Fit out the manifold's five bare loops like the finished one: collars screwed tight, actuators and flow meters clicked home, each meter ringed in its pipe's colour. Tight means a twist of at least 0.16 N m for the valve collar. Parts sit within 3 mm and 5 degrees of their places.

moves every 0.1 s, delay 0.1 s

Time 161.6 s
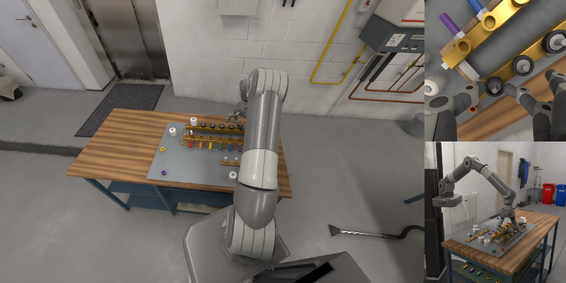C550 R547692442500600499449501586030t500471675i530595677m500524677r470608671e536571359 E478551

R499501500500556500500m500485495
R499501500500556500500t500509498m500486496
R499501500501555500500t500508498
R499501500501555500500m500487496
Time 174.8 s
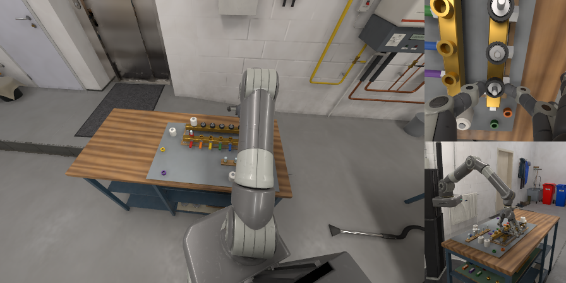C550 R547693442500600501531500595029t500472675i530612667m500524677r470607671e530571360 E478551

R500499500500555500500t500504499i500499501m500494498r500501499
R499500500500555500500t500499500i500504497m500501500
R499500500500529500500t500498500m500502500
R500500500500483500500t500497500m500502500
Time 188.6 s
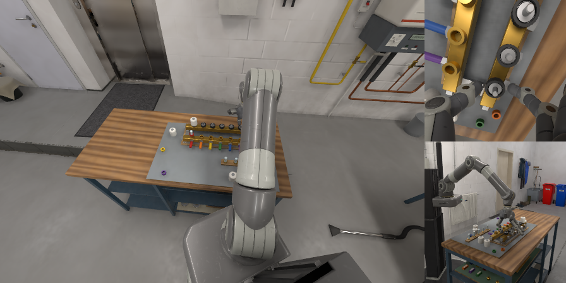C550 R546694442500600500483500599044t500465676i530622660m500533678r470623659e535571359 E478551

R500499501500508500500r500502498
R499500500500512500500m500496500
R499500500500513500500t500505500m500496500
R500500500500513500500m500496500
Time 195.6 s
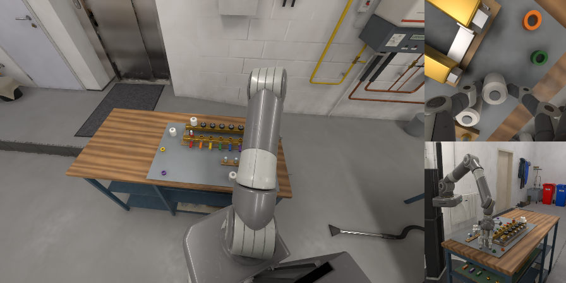C550 R578706419502600501592498540039t500467675i530623658m500529678r470624658e538569357 E478551

R500488500t500526491i500492506m500463484r500492506
R500485500t500526491i500492506m500462484r500492506
R500485500i500492505m500463484r500492505
R501491500t500525491i500492505r500492505
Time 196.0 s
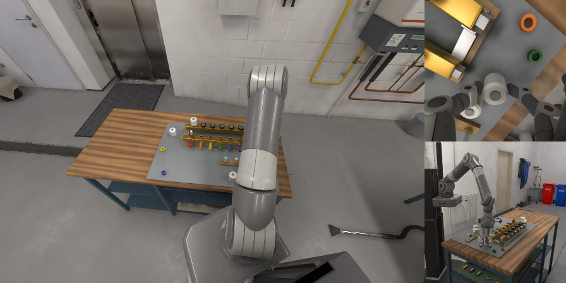C550 R578700419502600501592497540036t500469675i530613666m500528677r470614666e537565355 E478551

R501497500t500524491i500492505m500464485r500492505
Rt500523492i500493504m500465486r500492505
Ri500493504r500492505
R499498500500499500500i500493504r500491504
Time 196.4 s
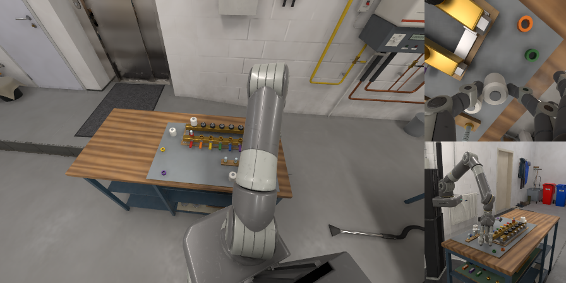C550 R578699419502600501592498540036t500469675i530603672m500528677r470604672e537565355 E478551

R494493504500493500500i500494503m500466486r500492504
R486486510500485500500i500494503
R473478518500472500500
R463473525500461500500
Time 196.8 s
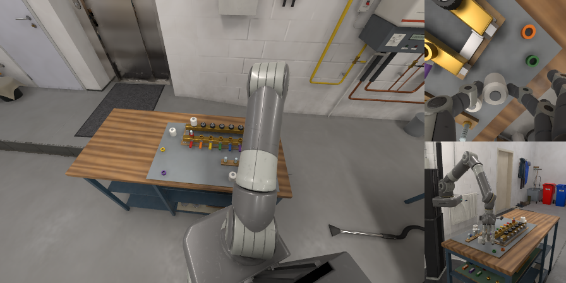C550 R574695422502600502583498555036t500469675i530596675m500528677r470595676e536562353 E478551

R458471529499456500500
R457472530499454500500
R458477531500453500500
R461486528500457500500
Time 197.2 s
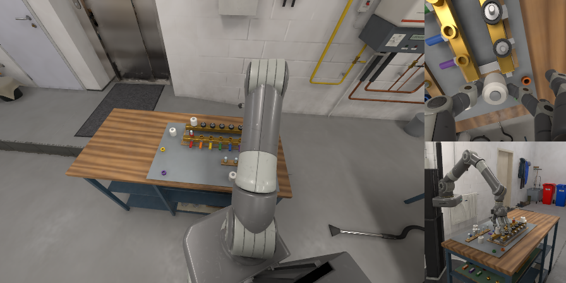C550 R556682435501600502529498596036t500469675i530594676m500528677r470595676e533561353 E478551

R474502518500472501500
R489515508500488501500
R499513502
hold
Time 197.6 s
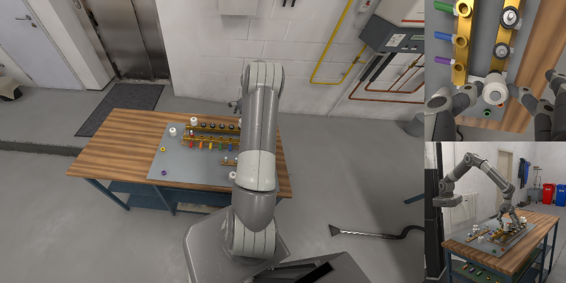C550 R546684442500600502493498600036t500469675i530594676m500528677r470595676e533566356 E478551

hold
hold
hold
hold
hold
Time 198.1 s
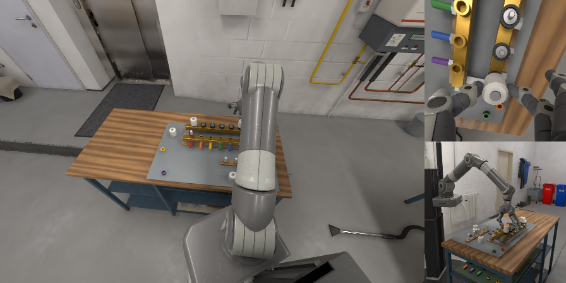C550 R547684442499600502494498600036t500469675i530594676m500528677r470595676e533566356 E478551

hold
R501500500
R500502500501499500500
R500504499
R500505499501500499500
R500505500
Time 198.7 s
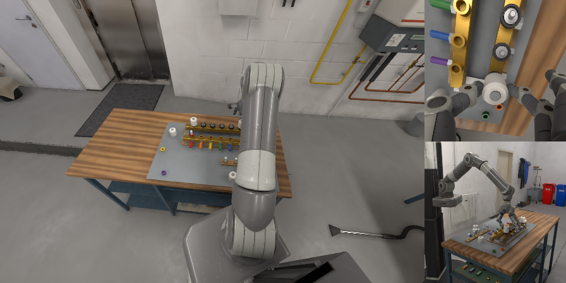C550 R547686442499600503493497600036t500469675i530594676m500528677r470595676e533566356 E478551

R500504500
R501504500
R501504500
R500505500
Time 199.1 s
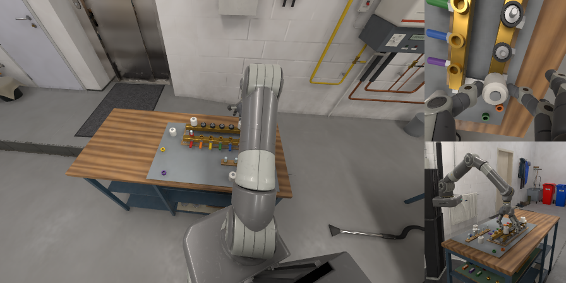C550 R547687442500600504493496600036t500469675i530594676m500528677r470595676e533566356 E478551

R500507500
R501509500
R501511500
R500512501
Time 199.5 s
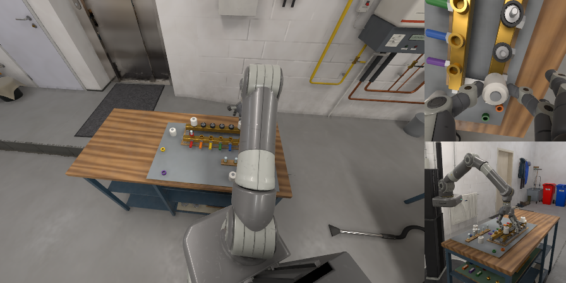C550 R547688442500600504493496600036t500469675i530594676m500528677r470595676e533567357 E478551

R501500501
Rt500523492m500465486
hold
hold
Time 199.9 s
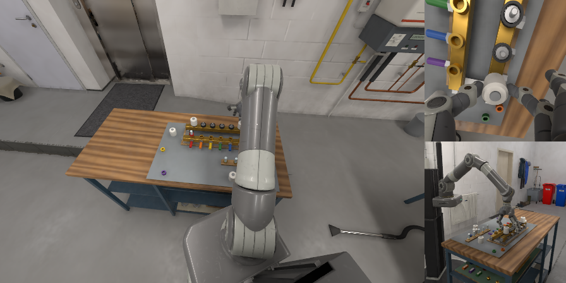C550 R546688442500600503493497600036t500469675i530594676m500528677r470595676e533566357 E478551

hold
hold
R501499500
R501497500
hold
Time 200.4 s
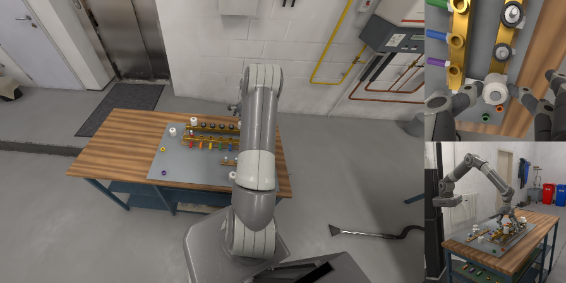C550 R546688441500600503493497600036t500469675i530594676m500528677r470595676e533566356 E478551

R501497500
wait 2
R501499500t500520493m500469488
R501501500t500515496m500477493
Rt500505499m500492498
Rt500499500m500501500
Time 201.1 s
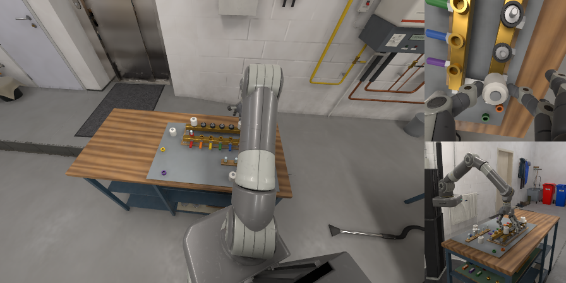C550 R547688442500600504493496600039t500468675i530594676m500530678r470595676e533566356 E478551

Rt500498500m500502500
Rt500497500m500503500
Rt500496500m500503500
Rt500492500i500514493m500507500r500515492
Rt500494500i500520489r500517491
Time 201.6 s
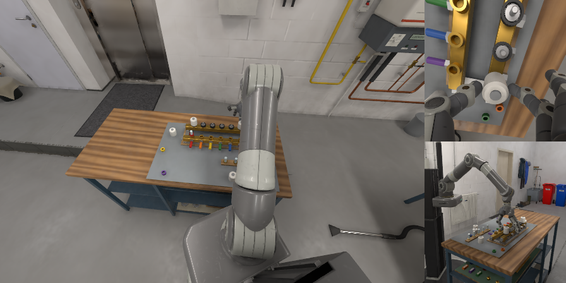C550 R547688442500600504493496600048t500463675i530598675m500534678r470598675e533566356 E478551

Ri500520488r500516490
R499500500i500516489r500516489
R498500500i500511491r500513490
Rr500509493
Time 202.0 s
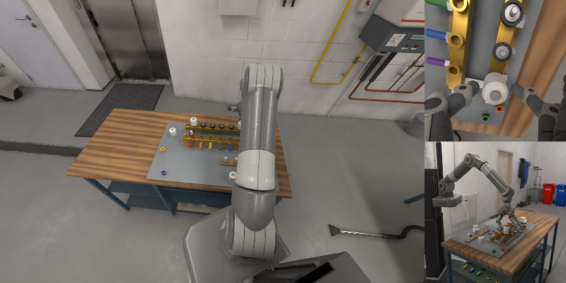C550 R546688442500600504493496600055t500460675i530621660m500538678r470621660e533566356 E478551

Ri500504497r500503497
Rr500504496
Rr500503497
R500494499t500499500m500501500r500504496
R501483499
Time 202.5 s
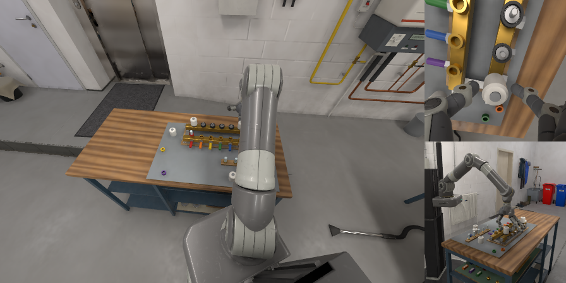C550 R546688442500600504493497600055t500460675i530625657m500538678r470622660e533566356 E478551

R507476490500502500500
R518475474500505500500
R527482460500508501500
R531495453499509501500
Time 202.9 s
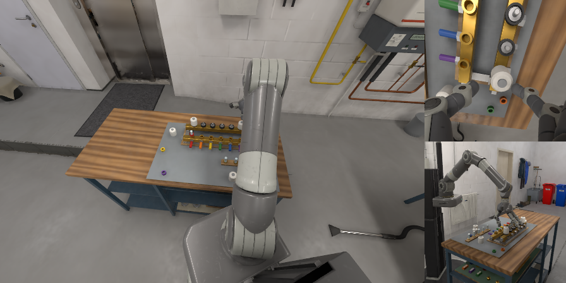C550 R552678434501600504499496600057t500459675i530625657m500539678r470622660e535555347 E478551

R533507451499509500500
R533512452499509500500
R531518454499509501500
R528528459499508501500
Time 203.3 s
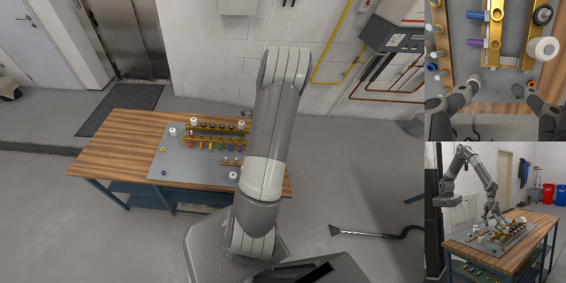C550 R566681413500600504513496599057t500459675i530625657m500539678r470622660e540548338 E478551

R520532471499506500500
R509529486
R502520495
hold
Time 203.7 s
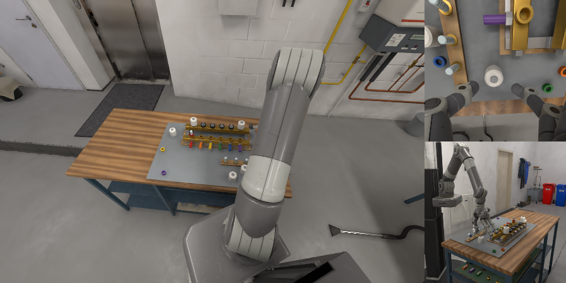C550 R573694402500600503520497598057t500459675i530625657m500539678r470622660e544551340 E478551

hold
hold
hold
hold
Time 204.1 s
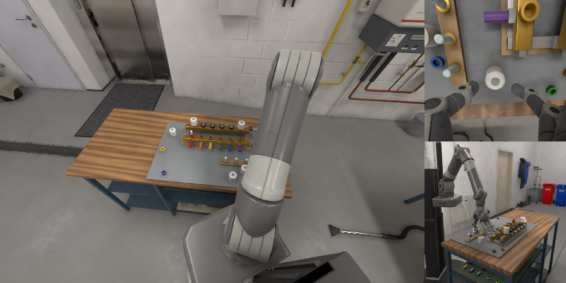C550 R573695402500600503520497598057t500459675i530625657m500539678r470622660e544551341 E478551

R501500501
hold
hold
hold
R499510500499500500500
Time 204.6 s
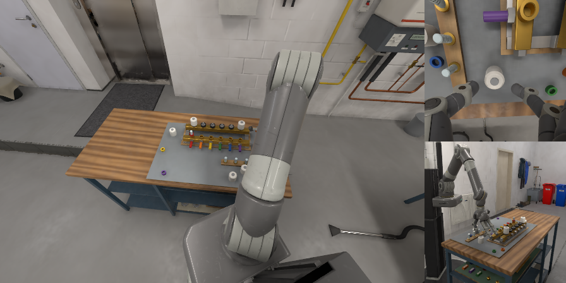C550 R573695402500600503520497598057t500459675i530625657m500539678r470622660e544552341 E478551

R499520500
R499524500
R500520500t500502500m500498500r500503497
R500514499t500504500i500499501m500494499r500502498
